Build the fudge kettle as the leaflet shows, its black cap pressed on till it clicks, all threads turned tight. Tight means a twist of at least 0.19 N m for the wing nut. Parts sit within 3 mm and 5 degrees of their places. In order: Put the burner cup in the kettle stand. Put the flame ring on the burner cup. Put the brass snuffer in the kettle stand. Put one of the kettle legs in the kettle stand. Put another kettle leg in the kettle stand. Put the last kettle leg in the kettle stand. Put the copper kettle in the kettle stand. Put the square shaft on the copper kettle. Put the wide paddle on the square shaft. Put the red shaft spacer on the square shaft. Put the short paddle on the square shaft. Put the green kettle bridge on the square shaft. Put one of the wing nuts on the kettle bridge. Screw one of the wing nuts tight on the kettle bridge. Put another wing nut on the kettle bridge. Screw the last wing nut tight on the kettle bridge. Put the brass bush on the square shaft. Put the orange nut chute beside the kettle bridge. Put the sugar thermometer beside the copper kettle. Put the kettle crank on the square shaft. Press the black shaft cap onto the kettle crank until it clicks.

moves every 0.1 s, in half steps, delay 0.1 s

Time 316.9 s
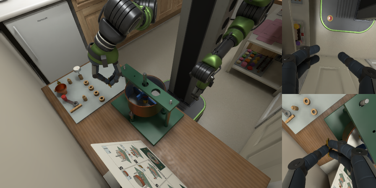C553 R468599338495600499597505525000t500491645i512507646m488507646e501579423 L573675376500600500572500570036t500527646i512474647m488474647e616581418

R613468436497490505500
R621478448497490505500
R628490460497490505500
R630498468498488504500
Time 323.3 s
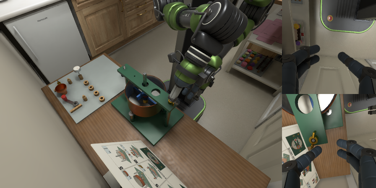C553 R528601319500600500579500561029t500477645i512524647m488523646e523570410 L573675376500600500572500570036t500527646i512474647m488474647e616581418

R451498507500492500500
R459498526500492500500t500497500
R470498541500492500500
R487500550500492500500
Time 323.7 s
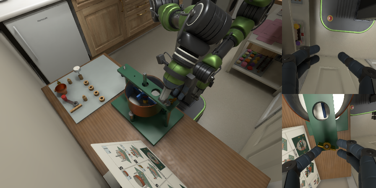C553 R521601319500600501576499565031t500476645i512524647m488523646e520571411 L573675376500600500572500570036t500527646i512474647m488474647e616581418

R506500550498492501500
R523500543500492500500
R537498531500492500500t500501500
R543498514500494500500
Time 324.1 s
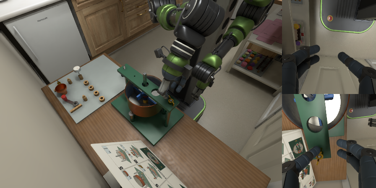C553 R522601327500600500573500569033t500474645i512524647m488523646e519576418 L573675376500600500572500570036t500527646i512474647m488474647e616581418

R545500494500492500500
R536500477500492500500t500502500
R524498464500492500500
R506498458500492500500t500502500
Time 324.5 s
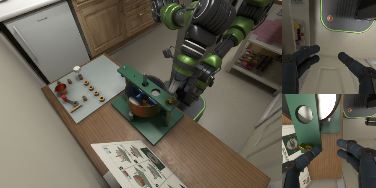C553 R528601326500600500570500572031t500475645i512524647m488523646e521575417 L573675376500600500572500570036t500527646i512474647m488474647e616581418

R488498458500492500500
R469500469500492500500
R456500482499492498500t500498501
R450500500499492498500
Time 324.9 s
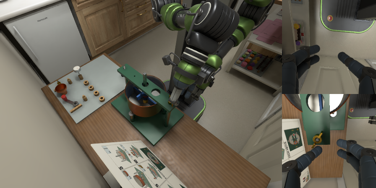C553 R526601319500600501566499575029t500478645i512524647m488523646e521572412 L573675376500600500572500570036t500527646i512474647m488474647e616581418

R453498519499492498500t500497501
R464498535500492500500
R480500548500492500500t500498500
R500500550500492500500
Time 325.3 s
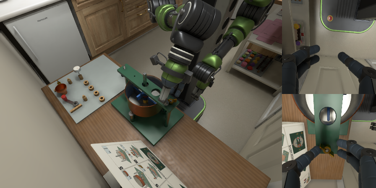C553 R519601321501600500562499578032t500475646i512524647m488523646e517574415 L573675376500600500572500570036t500527646i512474647m488474647e616581418

R516500547500492500500t500500499
R531498534500492500500
R541498520500492500500t500502499
R544498502500492500500t500503499
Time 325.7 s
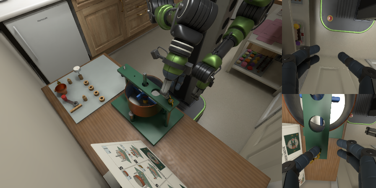C553 R522601328500600500559499581034t500473646i512524647m488523646e517578421 L573675376500600500572500570036t500527646i512474647m488474647e616581418

R541498484500492500500
R529498470500492500500t500503500
R513500460500492500500
R494500458500492500500
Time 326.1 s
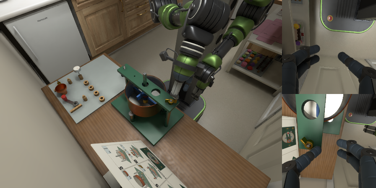C553 R528601325500600501555499584030t500477645i512524647m488523646e520577419 L573675376500600500572500570036t500527646i512474647m488474647e616581418

R476500463500492500500
R470500473t500498500
hold
R489498496t500497501
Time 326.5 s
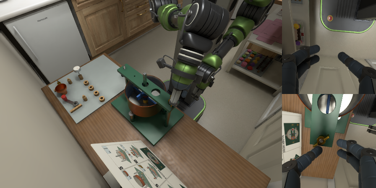C553 R525602319500600501551499586029t500478645i512524647m488523646e519574414 L573675376500600500572500570036t500527646i512474647m488474647e616581418

Rt500497501
Rt500497501
hold
R497498503
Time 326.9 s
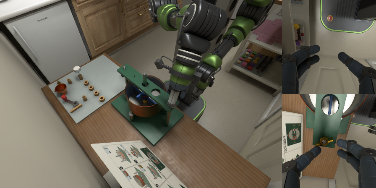C553 R524602318500600501551499586031t500475646i512524647m488523646e519573414 L573675376500600500572500570036t500527646i512474647m488474647e616581418

R482500507500496500500
R466500513500494500500
R458500525500492500500
R463500537497492500500
